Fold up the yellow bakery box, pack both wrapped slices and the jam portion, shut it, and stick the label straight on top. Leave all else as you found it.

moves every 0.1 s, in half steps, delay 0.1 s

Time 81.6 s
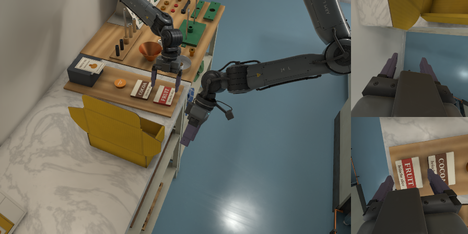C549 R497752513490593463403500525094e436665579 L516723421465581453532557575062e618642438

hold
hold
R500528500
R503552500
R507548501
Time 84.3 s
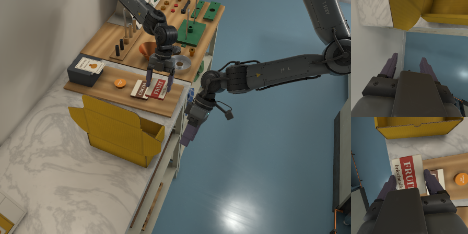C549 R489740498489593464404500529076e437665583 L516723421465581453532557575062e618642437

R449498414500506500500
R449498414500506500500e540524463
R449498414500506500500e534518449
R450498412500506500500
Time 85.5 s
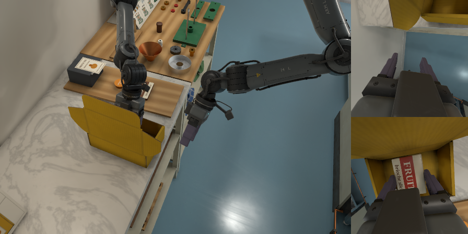C549 R462745451485593466408500539076e455673556 L516723421465581453532557575062e617642438

hold
R501506501
R501534501500502500500
R500562500
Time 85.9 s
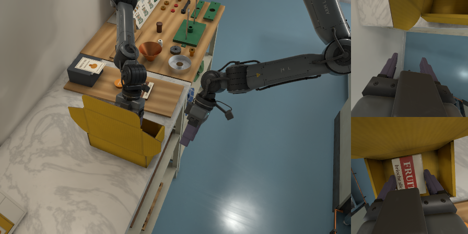C549 R462747451485593465408500539076e455673556 L516723421465581453532557575062e617642438

R501564499
R500552500
R500542500
R500532500
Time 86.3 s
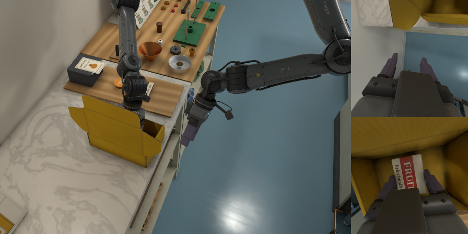C549 R462760451485593466408500540076e456673552 L516723421465581453532557575062e617642438

R500522500
R500516500
hold
hold
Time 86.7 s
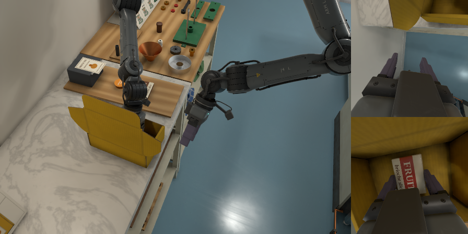C549 R463765451485593466408500540076e458673549 L516723421465581453532557575062e617642438

hold
hold
R500502500500500500517
hold
hold
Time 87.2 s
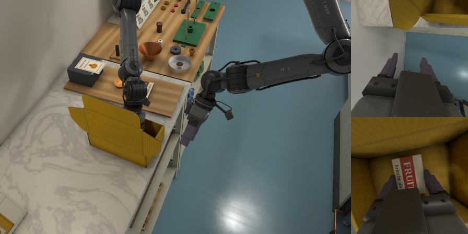C549 R462765451485593466408500540076e458673549 L516723421465581453532557575062e617642438

hold
hold
hold
R500488500e490498505
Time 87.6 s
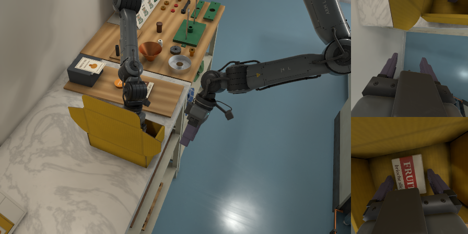C549 R462765451485593465408500540093e458673549 L516723421465581453532557575062e617642438

R500468500e483500512
R499446501e484500520
R500428503
R503418511
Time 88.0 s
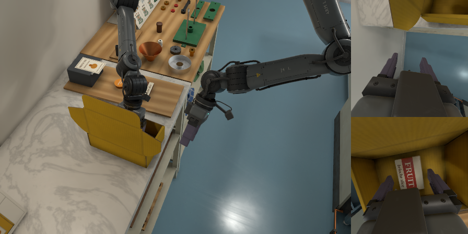C549 R462756451485593465408500540093e455673552 L516723421465581453532557575062e617642437

R504418531500498500500
R508438559501496499500
R510468583501494499500
R513490597500494500500
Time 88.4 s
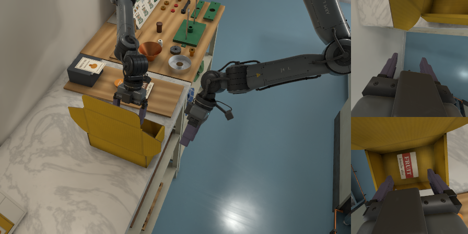C549 R464740460486593465407500538093e453674563 L516723421465581453532557575062e617642437

R513500603500494500500e468482590
R513502603500494500500
R513502600500494500500
R516504600500492500500
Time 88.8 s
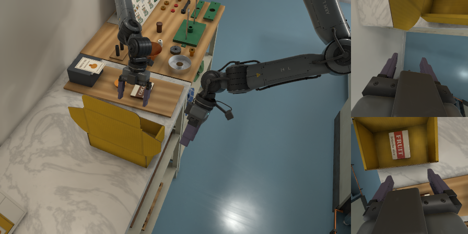C549 R467739483487593464406500533093e447671583 L516723421465581453532557575062e617642438

R515502599500492500500
R512500599500494500500
R513502600500494500500
R513512594500494500500
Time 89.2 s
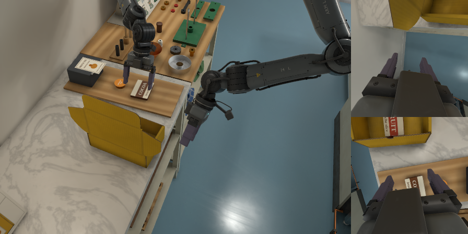C549 R470740505489593464404500528093e438661600 L516723421465581453532557575062e617642437

R511532582500494500500
R508548556
R504558525e508510497
R502548504
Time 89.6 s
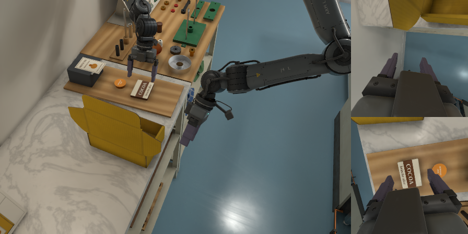C549 R472748521491593463403500525093e435653608 L516723421465581453532557575062e617642437

R500522497
hold
hold
R500500500
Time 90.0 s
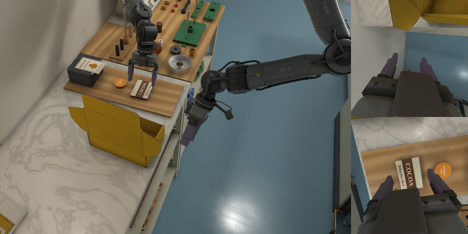C549 R472752521491593463403500525093e436656607 L516723421465581453532557575062e617642437

R500514500
R503540500
R504552501
R504542501
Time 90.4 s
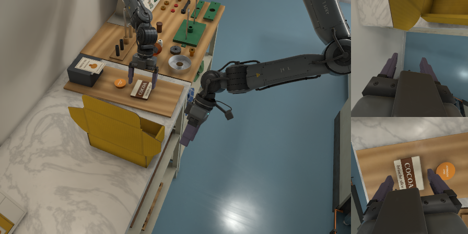C549 R473760521491593463403500525093e439659605 L516723421465581453532557575062e617642437

R501524501
R500510500
hold
hold
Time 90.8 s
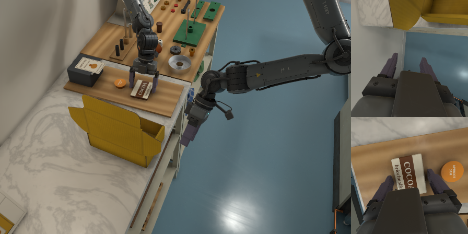C549 R473763521491593463403500525093e440660604 L516723421465581453532557575062e617642437

hold
R500500500500500500479
hold
hold
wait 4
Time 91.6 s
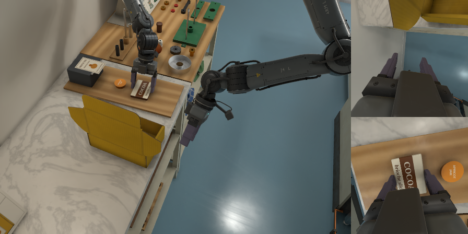C549 R473763521491593463403500525077e440660604 L516723421465581453532557575062e617642437

hold
R500492500
R500480500
R499464501
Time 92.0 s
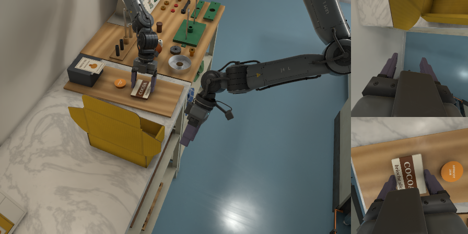C549 R473762521491593463403500525076e440660605 L516723421465581453532557575062e617642437

R499450501
R500436494
R498422482e472476504
R494428459
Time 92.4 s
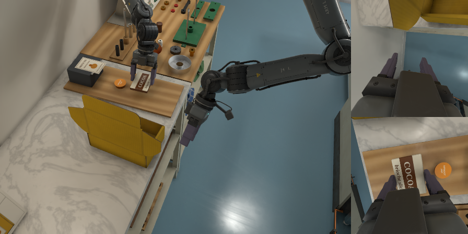C549 R473749520491593463403500525076e437656607 L516723421465581453532557575062e618642437

R488452431500504500500
R489476410500508500500
R488492404500506500500
R485498401500506500500 L500500500
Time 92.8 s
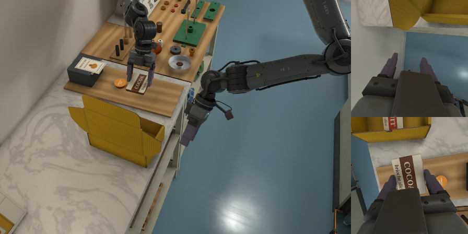C549 R470740504489592463404500528076e436658602 L516723421465581453532557575062e617642437

R484500403501506499500
R487500403500506500500
R487498403500506500500
R486498404500506500500
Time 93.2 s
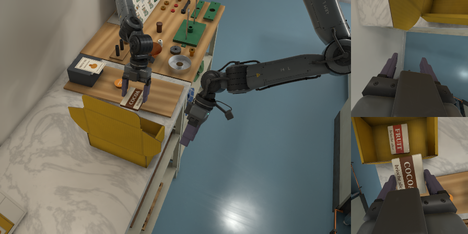C549 R467740482488593464406500533076e446669587 L516723421465581453532557575062e617642437

R486498404500506500500
R486498404500506500500e518510410
R487498403500506500500
R487510420500506500500
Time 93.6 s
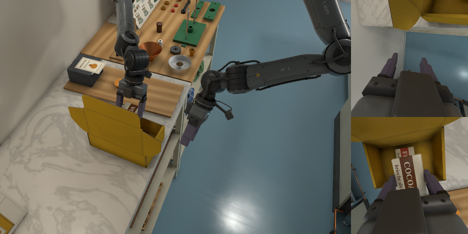C549 R464740460486593465407500537076e452674568 L516723421465581453532557575062e617642437

R493532452
R497534480
R498516496499500501500
hold
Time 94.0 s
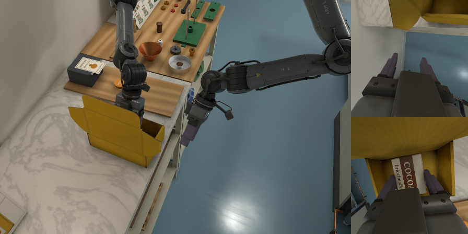C549 R462745451485593466408500539076e454673555 L516723421465581453532557575062e617642437

hold
hold
R500534500
R500566500
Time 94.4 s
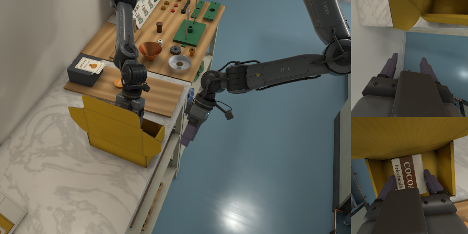C549 R462746451485593465408500539076e454673555 L516723421465581453532557575062e617642437

R500564500
R500546500
R499532501500502500500
R500522500
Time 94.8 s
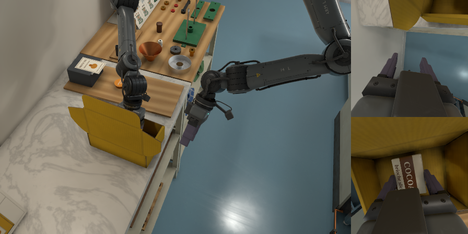C549 R462759451485593466408500539076e455673552 L516723421465581453532557575062e617642438

R500512500
hold
hold
hold
R500500500500500500517
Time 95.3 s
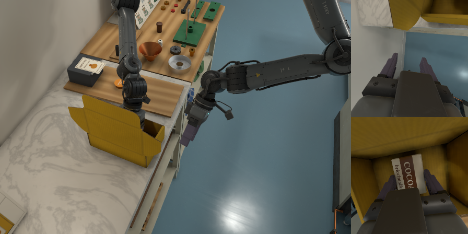C549 R462761451485593466408500540076e456673551 L516723421465581453532557575062e617642437

hold
hold
hold
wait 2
R500496500
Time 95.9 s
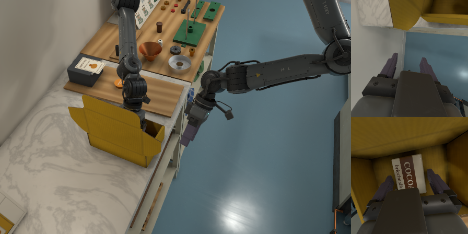C549 R462761451485593466408500540093e456673551 L516723421465581453532557575062e617642438

R500480500
R500462500
R501442501
R499428507500498500500e487500526
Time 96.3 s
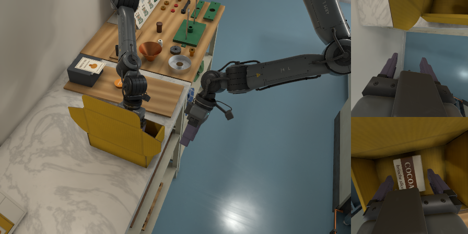C549 R462757451485593466408500540093e455673552 L516723421465581453532557575062e617642437

R494430530501492499500e484502543
R489440553503488500500
R484466576504482501500
R482488590506476500500
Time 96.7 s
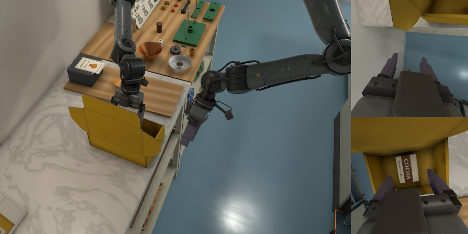C549 R461741457487593466406500535093e453674562 L516723421465581453532557575062e617642437

R480500594506476500500
R480502594506476500500
R480502594507476498500
R480502594507476498500
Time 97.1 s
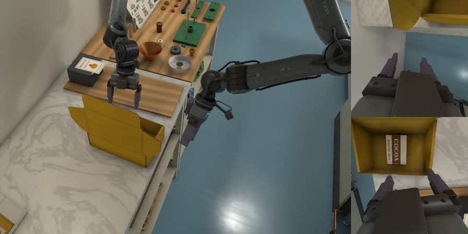C549 R457740477493594467402498518093e449672580 L516723421465581453532557575062e617642437

R480502594506476500500e464464571
R480502594506476500500
R482502595506476500500
R482502595504476498500
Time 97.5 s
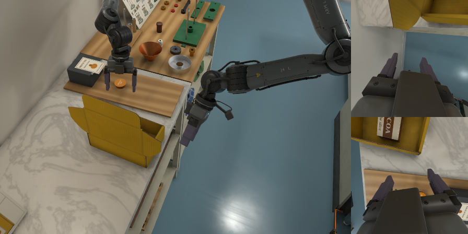C549 R453740498499596471400498499093e442665596 L516723421465581453532557575062e617642437

R480502594504476498500
R480504591506478500500
R483524580506480500500
R486544561504484498500
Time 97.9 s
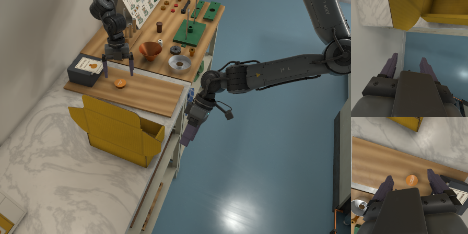C549 R448741522505597475402499479093e434649613 L516723421465581453532557575062e617642438

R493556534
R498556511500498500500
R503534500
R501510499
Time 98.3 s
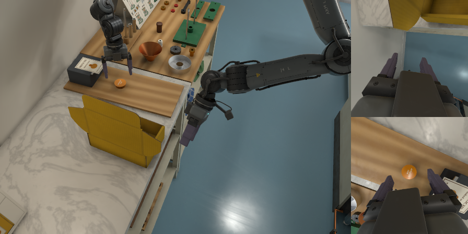C549 R447752528507597476404500473093e435650614 L516723421465581453532557575062e617642438

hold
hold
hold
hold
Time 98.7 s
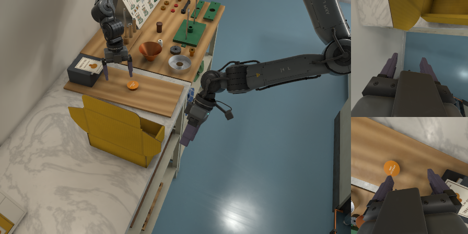C549 R447753528507597476404500473093e436651613 L516723421465581453532557575062e617642438

R535500495500500500490
R570502489
R578512490
R556522492
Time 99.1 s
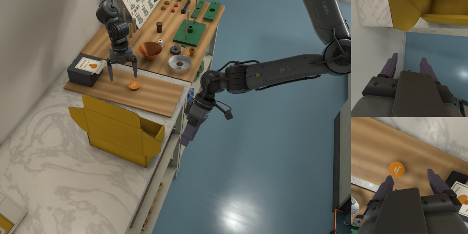C549 R455753527507597476404500473090e439653613 L516723421465581453532557575062e617642438

R531532496
R510538498500498500500
R500534500
R500524500500500500500
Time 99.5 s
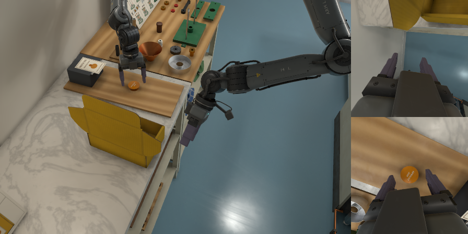C549 R463760526507597477404500473083e444658612 L516723421465581453532557575062e617642437

R500514500
hold
hold
hold
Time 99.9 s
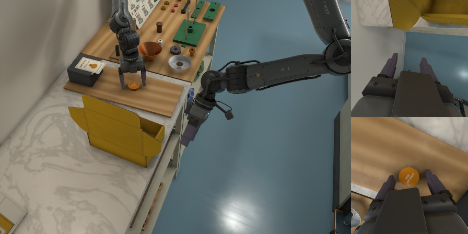C549 R462763526507597477404500473083e445659611 L516723421465581453532557575062e617642438

R500498500500500500463
hold
hold
hold
hold
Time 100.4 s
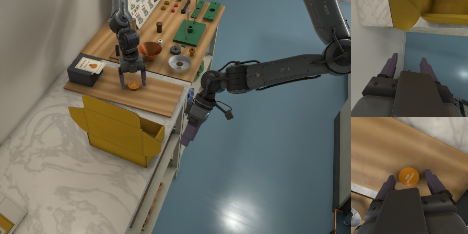C549 R462763526507597477404500473077e445659611 L516723421465581453532557575062e617642437

hold
hold
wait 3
R500494500
R500480500
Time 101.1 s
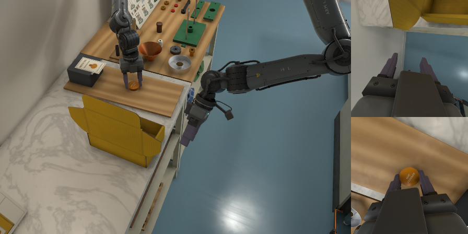C549 R462763526507597477404500473050e445659611 L516723421465581453532557575062e617642438

R499462501
R497446500
R498432493
R497420480500498500500
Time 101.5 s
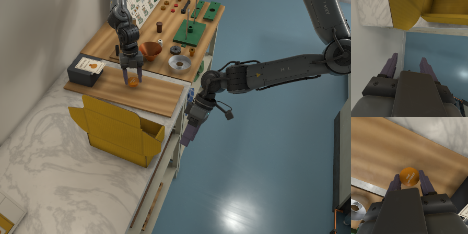C549 R462755526506597476404500473050e443656613 L516723421465581453532557575062e617642438

R492430459500488500500
R485456440501474499500
R480478421501466499500
R479494409500464500500
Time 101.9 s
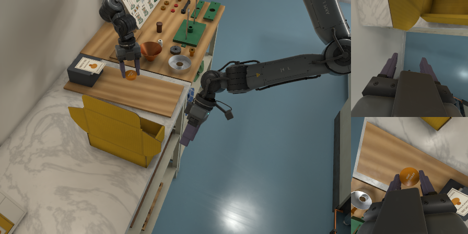C549 R461741518509597477407500463050e438657608 L516723421465581453532557575062e617642438

R478500403500464500500
R477500405500464500500
R477498405500464500500
R479498406500464500500
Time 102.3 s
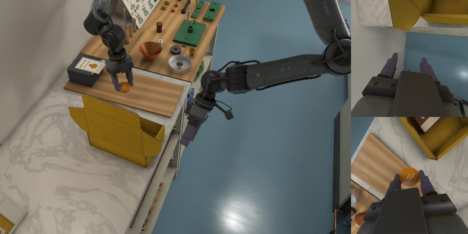C549 R455740497515597480421500439050e436664585 L516723421465581453532557575062e617642437

R477498405500464500500
R476500406500464500500
R476500406500464500500
R477498407499466501500
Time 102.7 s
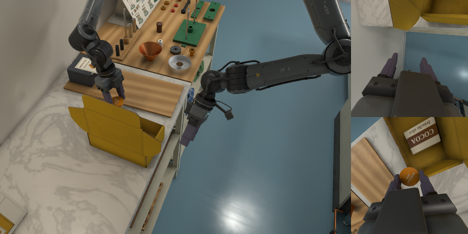C549 R450740476520597486441500419050e434663559 L516723421465581453532557575062e617642437

R481510424500472503500
R487532452501482501500
R494534478500492500500
R497518494
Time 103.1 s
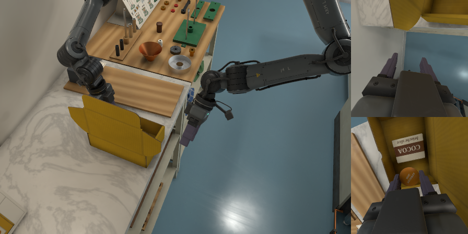C549 R446743460522597491460501409050e436657537 L516723421465581453532557575062e617642437

hold
hold
hold
R501534501
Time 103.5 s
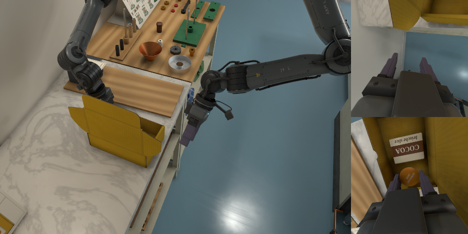C549 R446746459522597490460500408050e436657536 L516723421465581453532557575062e617642438

R500568503
R503570503
R500554500
R499540499
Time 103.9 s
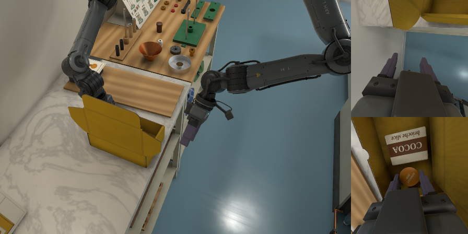C549 R446757459523597491460500408050e440657532 L516723421465581453532557575062e617642438

R500530500
R500524500
R499518501
R500508500
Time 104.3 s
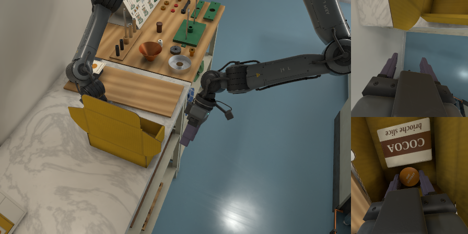C549 R446764459522597490460500408050e444657528 L516723421465581453532557575062e617642437

R500502500
hold
hold
R500500500500502500512
hold
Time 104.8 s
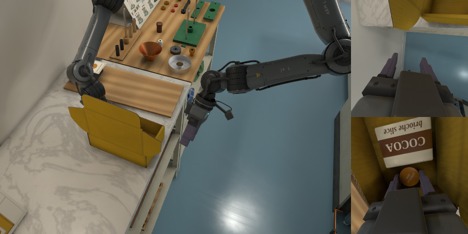C549 R446765459522597490460500409050e445657527 L516723421465581453532557575062e617642437

hold
hold
hold
hold
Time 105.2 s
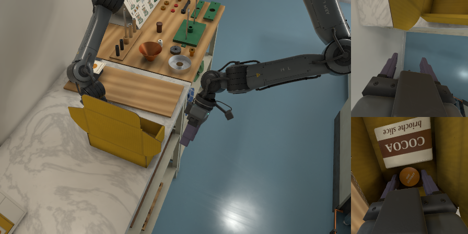C549 R446765459522597490459500409062e445657527 L516723421465581453532557575062e617642438

R500490500
R500472500
R499450501
R499432501
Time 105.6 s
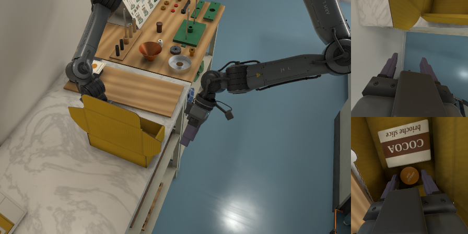C549 R446761459522597490459500409062e443657530 L516723421465581453532557575062e617642438

R495416506
R491406513
R476410516497498500500 L491500497507502498500
R458422518494498500500 L480500492517502494500
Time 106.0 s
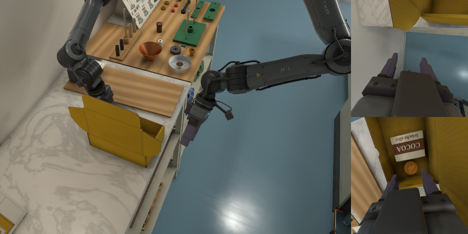C549 R445742461522597489460499409062e435657539 L516723421465582454533557576062e617642437

R440436520490500502500e451478550 L471500487524500489500
R420452521483500503500e447474563 L471498487528500488500
R410462523480498503500 L471498487529500486500
R409466519477500504500 L471498487529500486500
